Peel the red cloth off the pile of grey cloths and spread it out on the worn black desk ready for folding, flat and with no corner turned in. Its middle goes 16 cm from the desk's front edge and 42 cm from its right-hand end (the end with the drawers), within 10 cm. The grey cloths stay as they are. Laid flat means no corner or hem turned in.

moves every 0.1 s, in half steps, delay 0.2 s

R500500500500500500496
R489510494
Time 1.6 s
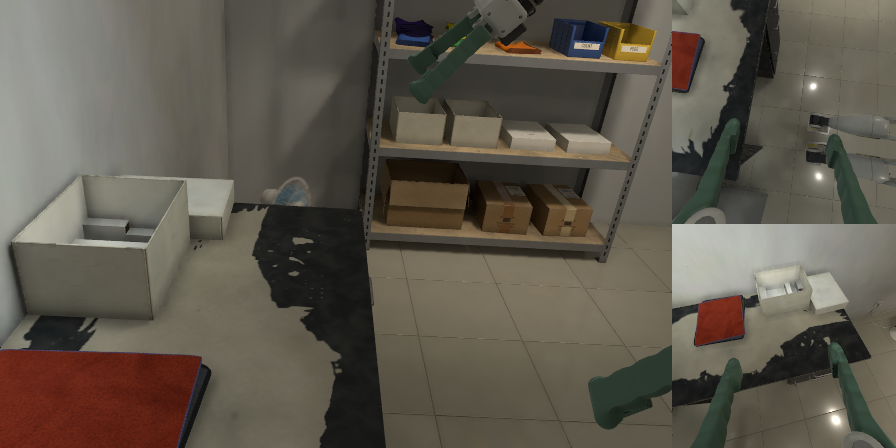C527 R533548460433573513511492599124e651506476 L569572322494590543600508498124e546505221

R469526485499498499488
R451542474496498498500
R439554470496498498500
R433558467496498498493e438468492
R435558465496496498500e440454480
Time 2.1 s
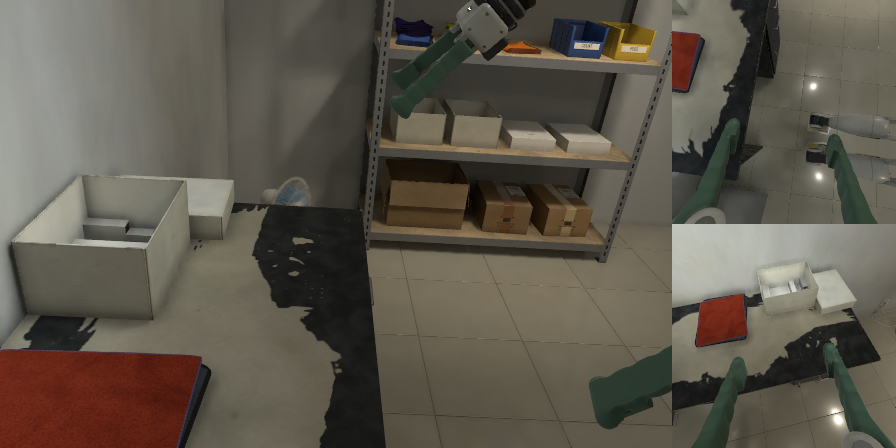C527 R524556455434574511509494599111e641504478 L569572323494590543600508498124e546505221

R436556464496496498491e436448472
R435558465494496500500e427458472
R430560467494496500491e417476479
R429560465494496500500e412486479
R429560465496496498491e407494477
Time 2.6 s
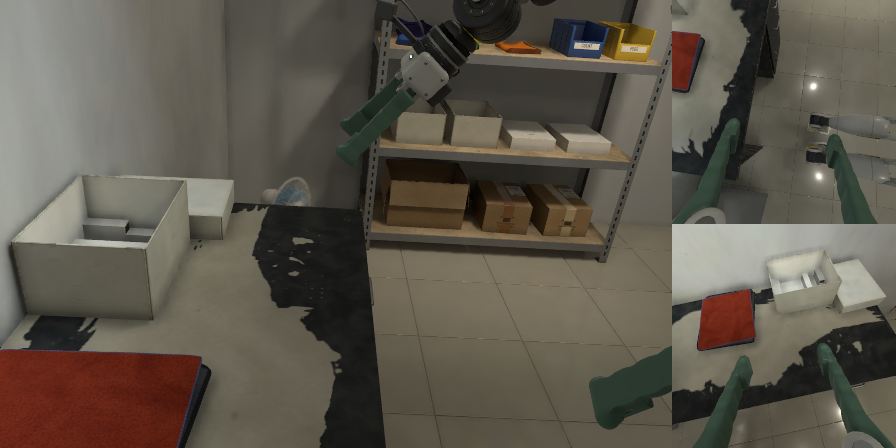C527 R506573445436577506507498600089e621492470 L569572322494590543600508498124e546505221

R429562462496496498500e404506480
R425564461494496500492e403514478
R423564462494496500500
R423566462494496500491
R425564461494496500500
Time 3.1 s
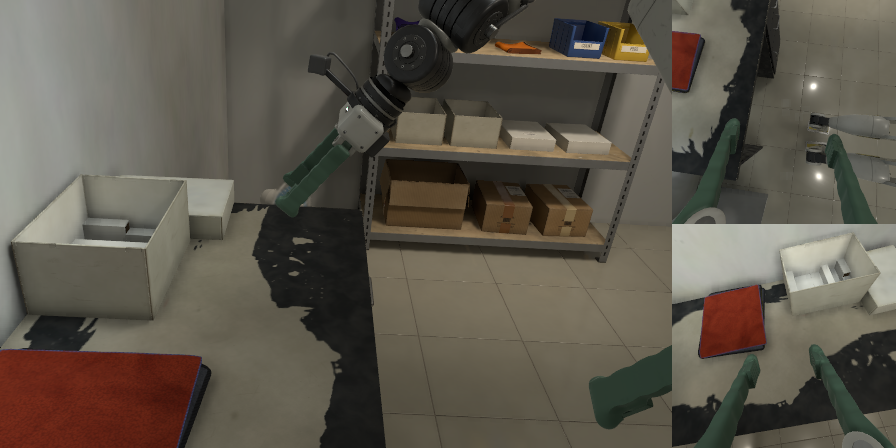C527 R486590435438578501504502600073e593492463 L569572322494590543600508498124e546505221

R425564461494496500491e412540470
R425564461496496498500e419564483
R423564462496496498492e425582493
R423566465494498500500e430582486
R425564463494498500494e436580481
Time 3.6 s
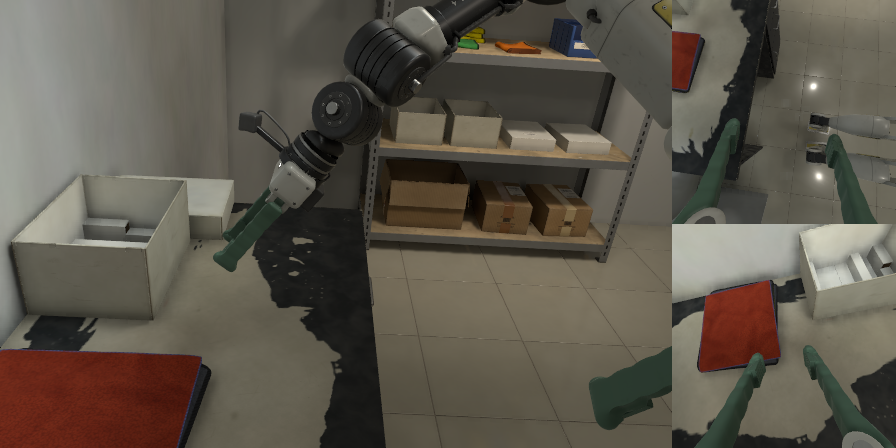C527 R465609424440580495501506600050e570507456 L569572322494590543600508498124e546505221

R435564465496496498500e443580480
R444562473e453572479
R458564484499498501500e464564482
R472564493e478564494
R483558499e485554498
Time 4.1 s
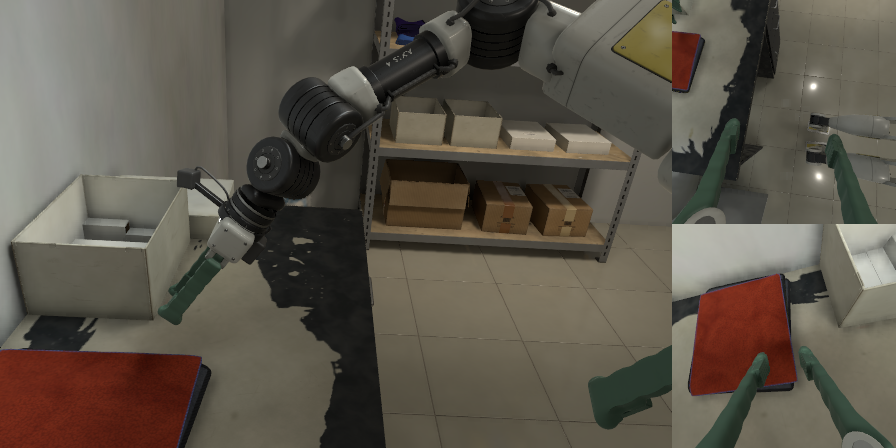C527 R449627417442581491499510600044e555527450 L568572322494590543600508498124e546505221

R490548501e487542495
R492528500e493522496
hold
hold
hold
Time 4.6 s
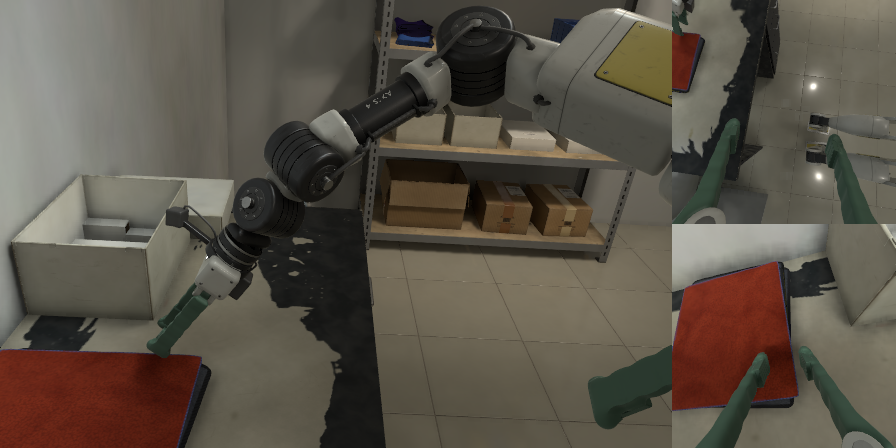C527 R446638416441581491498510599044e552536449 L568573322494590543600508498124e546505221

R502518496
R503534492
R502536490
R499526493503500500496
R500516494500500500500
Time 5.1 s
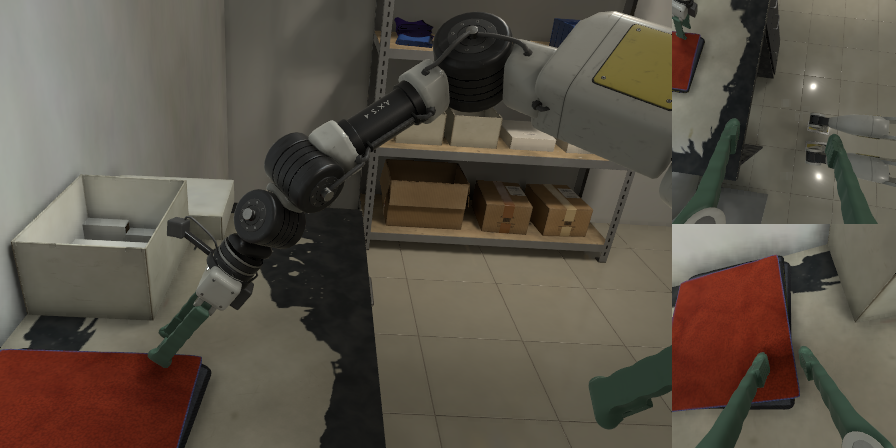C527 R447644415441581491498510600044e551539448 L568572322494590543600508498124e546505221

R502508496497500500491
R500504497
R499500496504500502496
R499498493514500500500e491496484
R500494492524500499495e487498477
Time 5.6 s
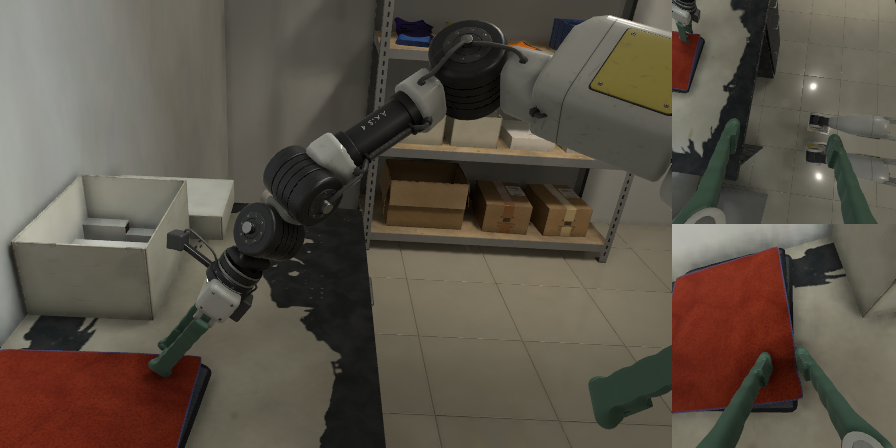C527 R446645414441580492498509600032e549540446 L569572323494590543600508498124e546505221

R502496493521500499500
R502498496511500500494
R500502494503500500500
R499502493497500500493
R500502492
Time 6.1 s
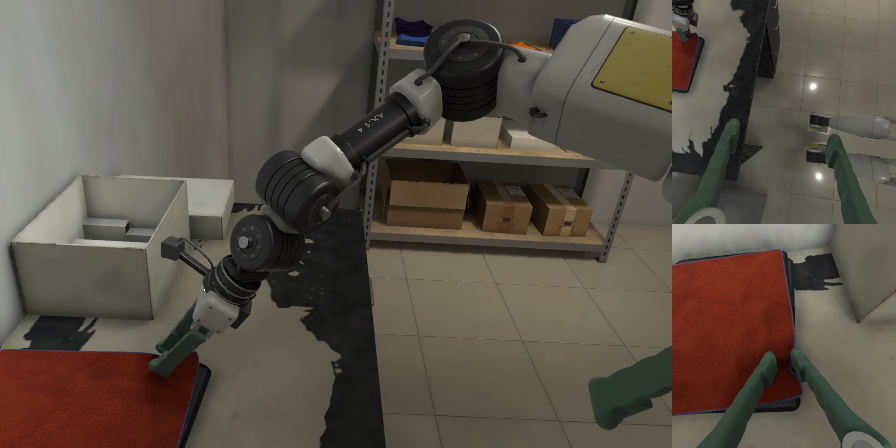C527 R447644412441581502498496600021e547540442 L569572322494590543600508498124e546505221

R502502493497500500494
R500502492496500498500
R500502494494500500500
hold
hold
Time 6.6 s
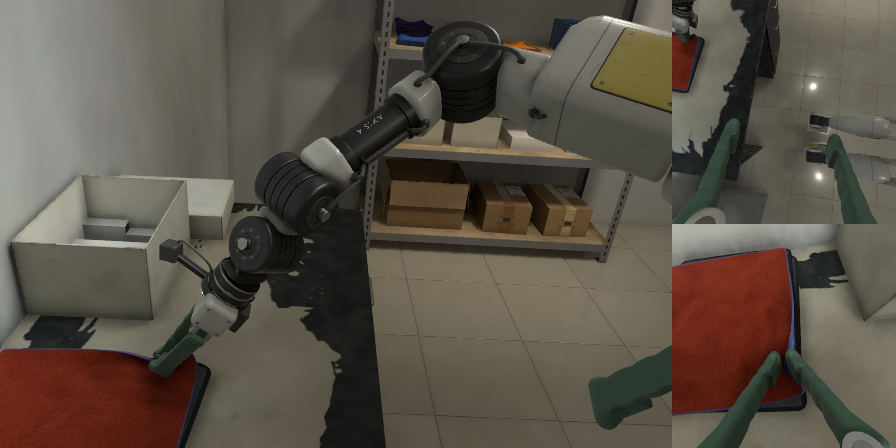C527 R447645410441581499498500600007e547540442 L568572322494590543600508498124e546505221

hold
R499500499500500500495
hold
hold
hold
hold
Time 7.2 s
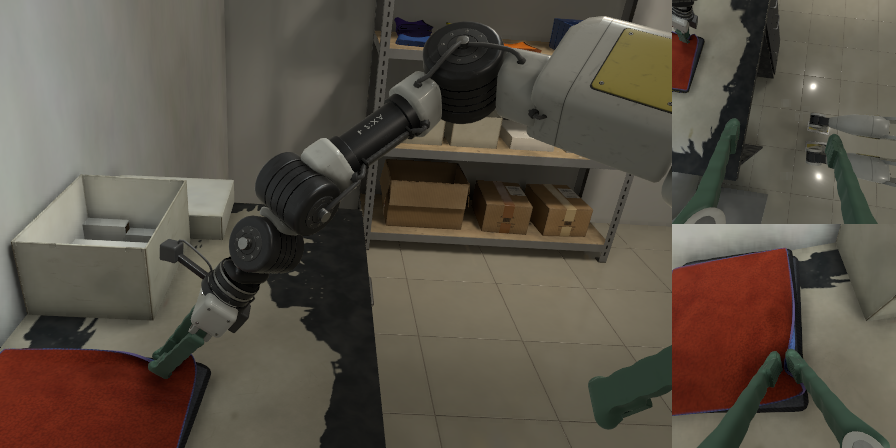C527 R446645410441581499498500600001e547540442 L569572322494590543600508498124e546505221

hold
R500498500
R501492501
R503480500
R503466500
R506458500
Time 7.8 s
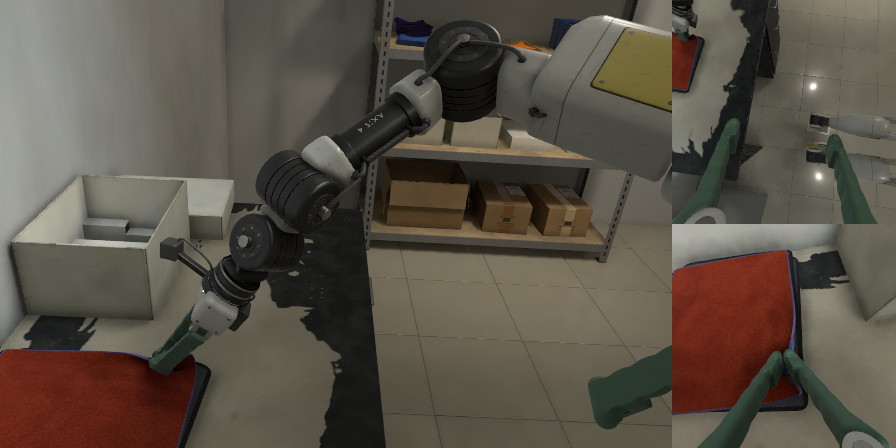C527 R447642410441581499498500600001e547539443 L568572323494590543600508498124e546505221

R510456499e511476512
R510466499e511486512
R506484500e505492509
hold
hold
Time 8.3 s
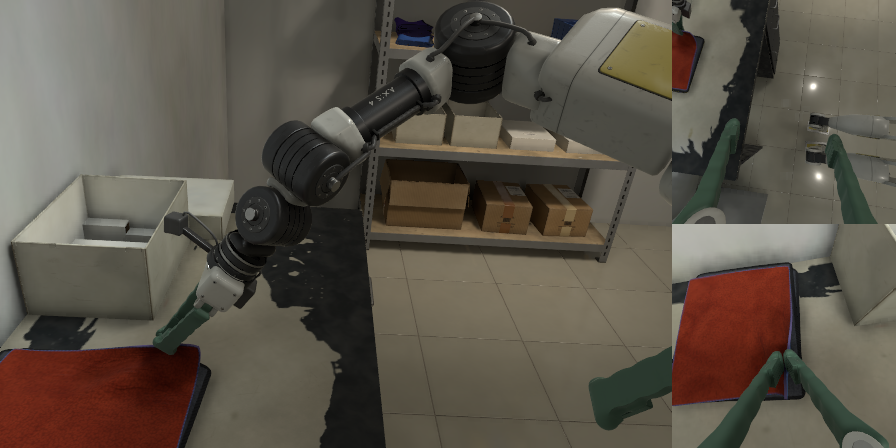C527 R449634410441581499498500600001e550534446 L569572322494590543600508498124e546505221

hold
hold
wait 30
R525490504500504500500
R551478510500506500500
R571466521499508499500
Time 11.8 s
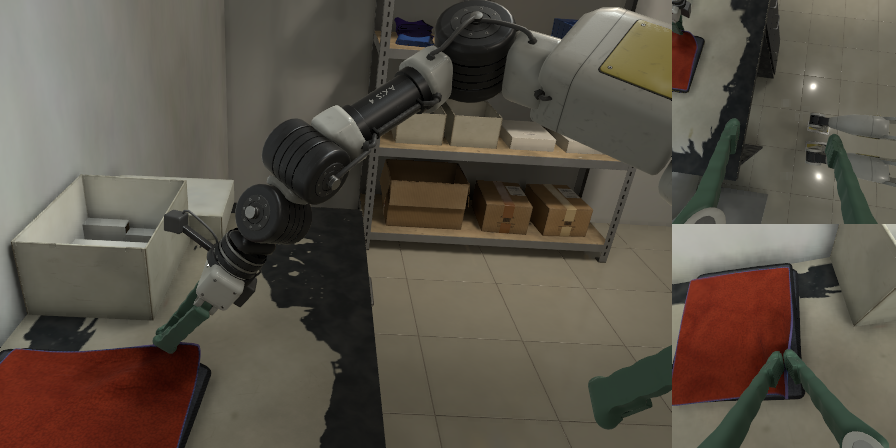C527 R449634410441581499499500600001e551533447 L568572322494590543600508498124e546505221

R585464533500510497500
R586470548500512497500e557480559
R580478565500512497500e564492563
R567490580500512497500
R555498591500514497500
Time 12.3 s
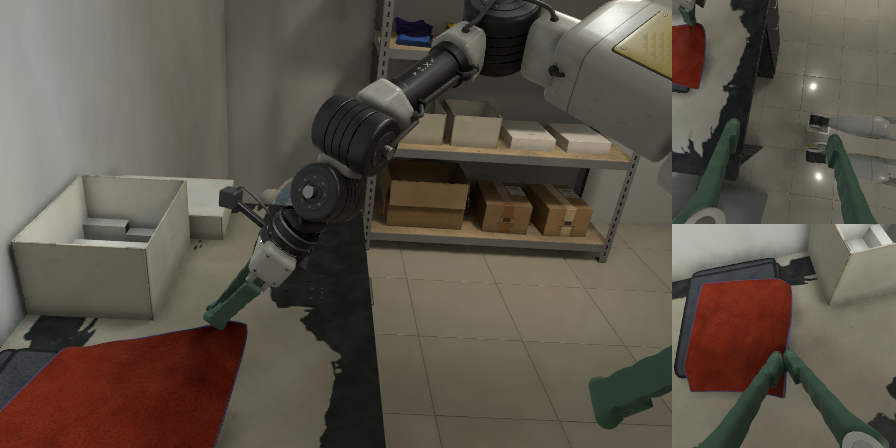C527 R470625419442581504507500600001e566527462 L569572322494590543600508498124e546505221

R542502598500514497500
R532506602500512497500
R523508604500512497500e557524540
R519510605500512497500
R515518604501512499500
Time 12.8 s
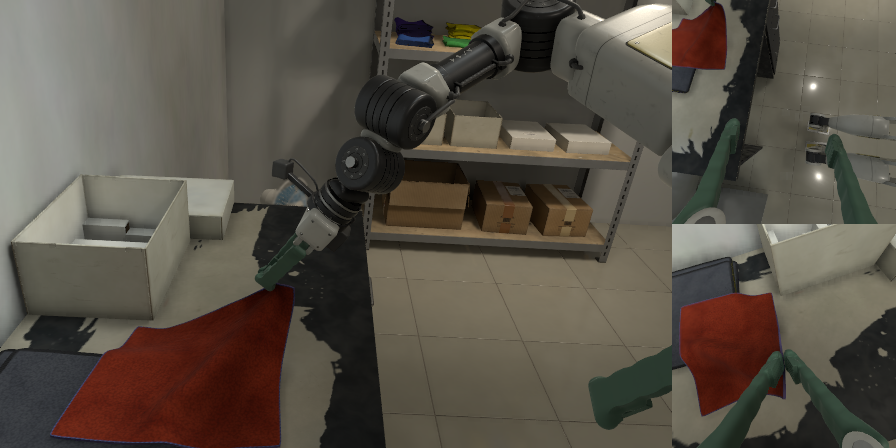C527 R483626447444582511520500598001e583530475 L569572322494590543600508498124e546505221

R509524601501512499500
R509536598501512499500
R510546595500512500500
R512552592500512500500
R517552591501512499500
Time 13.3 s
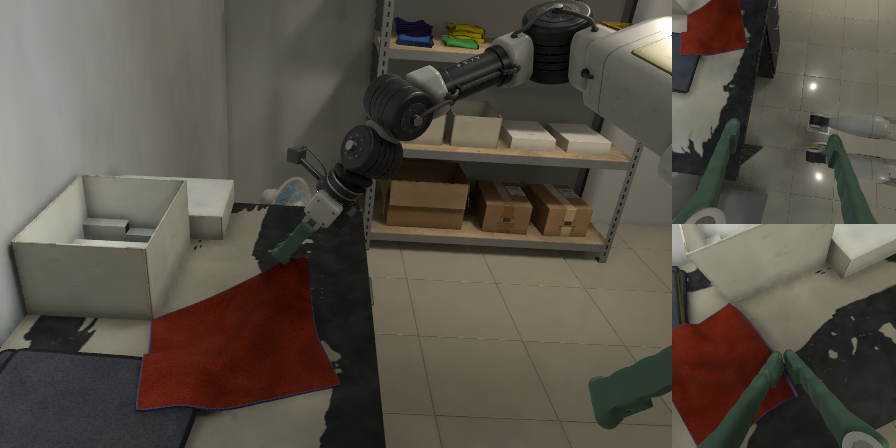C527 R486634474447583517531500595001e592536480 L568572322494590543600508498124e546505221

R522548588500512500500e519530512
R531546586500510500500
R538538576500510500500
R540526561500510500500
R540518542
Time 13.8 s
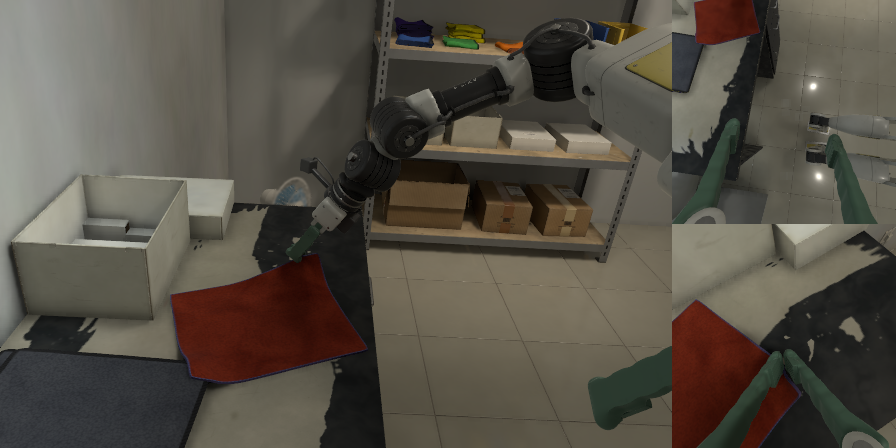C527 R493647498450584522540500591001e597542483 L568572323494590543600508498124e546505221

R535512525500504500500
R518506511500504500500
R506502503
hold
hold
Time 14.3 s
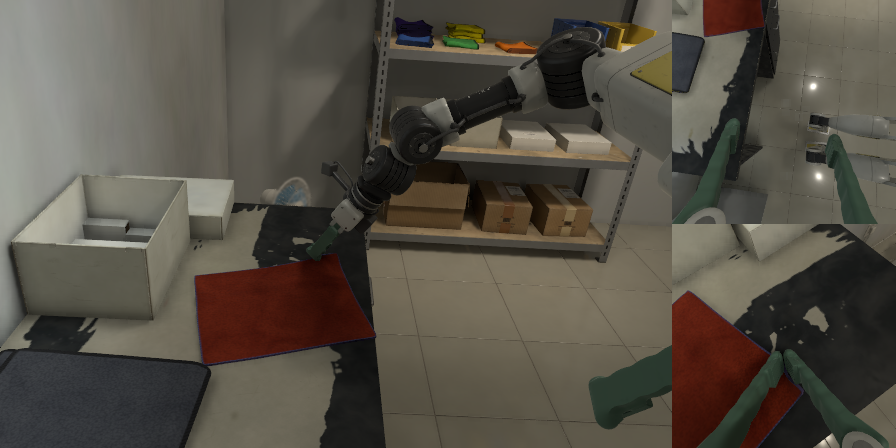C527 R500650505451584524544500590001e602544485 L569572323494590543600508498124e546505221

R504500507500500500519
R508500514500500500540
R511498520500500500540
R511494523500500500540
R509484519500500500529
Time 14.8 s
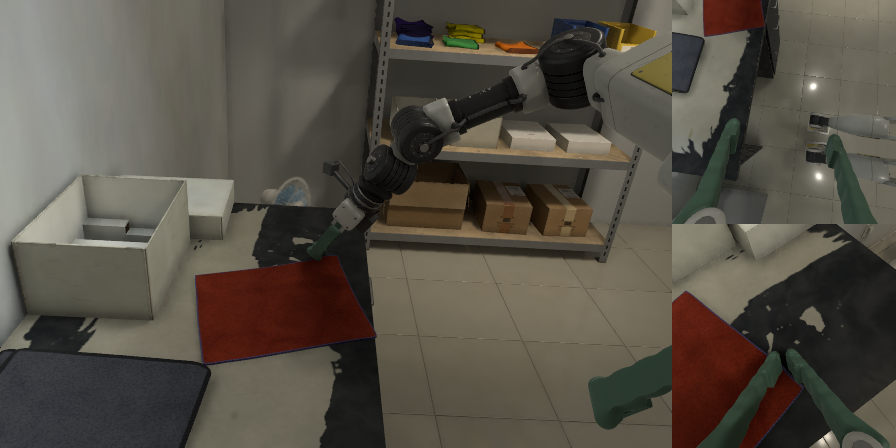C527 R501650507451584524544500590020e604545486 L569572322494590543600508498124e546505221

R507472513500500500520
R513450505
R523428495
R533416486
R540414482
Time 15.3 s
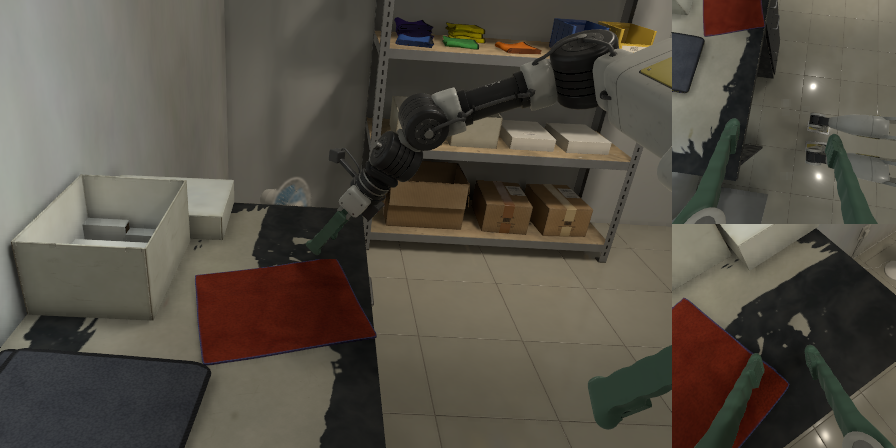C527 R505639510451584524544500590062e613545488 L568572323494590543600508498124e546505221

R540424482
R532440484
R519468491
hold
R500500500
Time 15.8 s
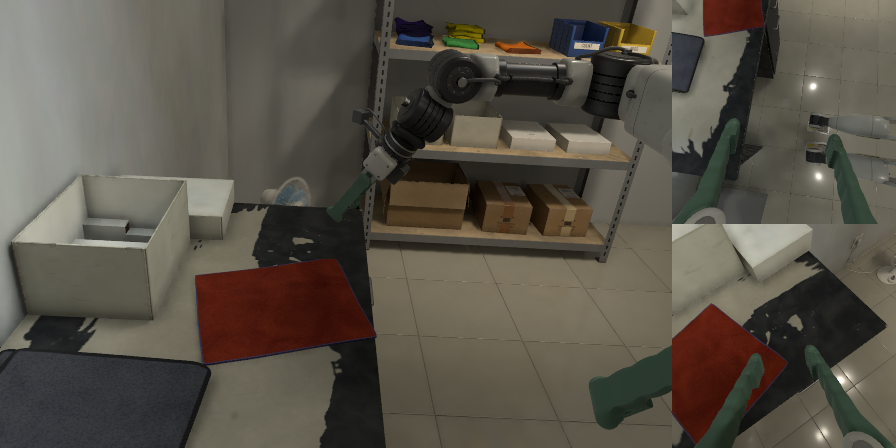C527 R514621506450583524544500590062e625552489 L569572322494590543600508498124e546505221

hold
hold
hold
R500500500
hold
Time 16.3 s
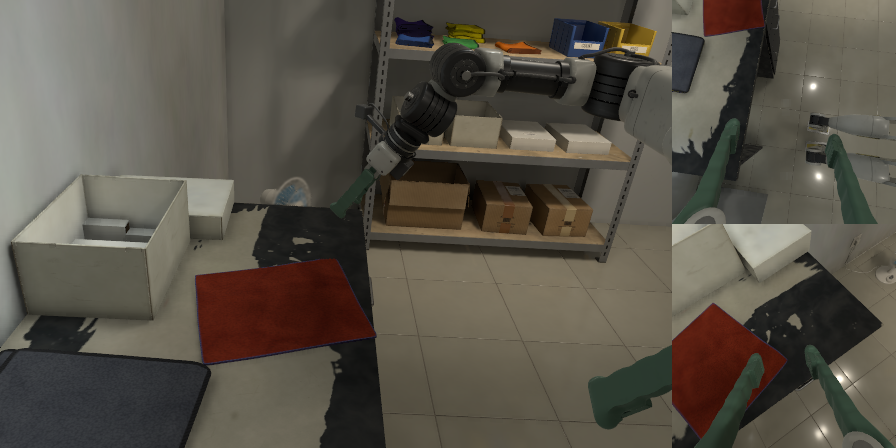C527 R514621506451584524544500590062e625551489 L569572322494590543600508498124e546505221

hold
hold
hold
hold
hold
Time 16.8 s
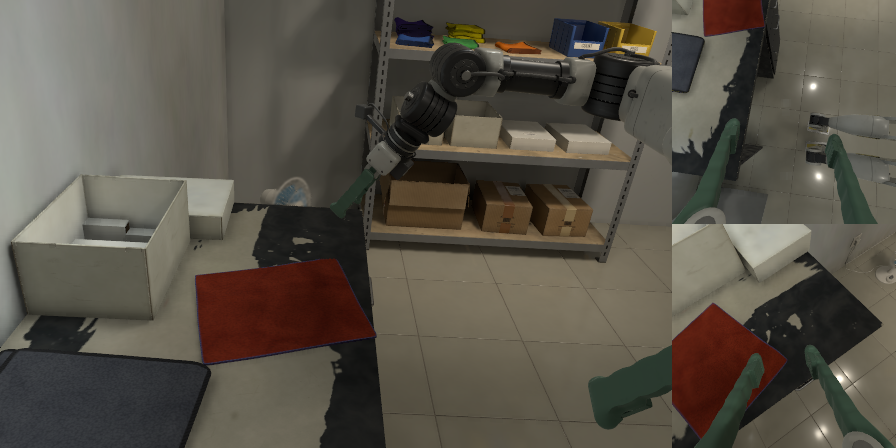C527 R514621506451584524544500590062e625551489 L569572322494590543600508498124e546505221

done
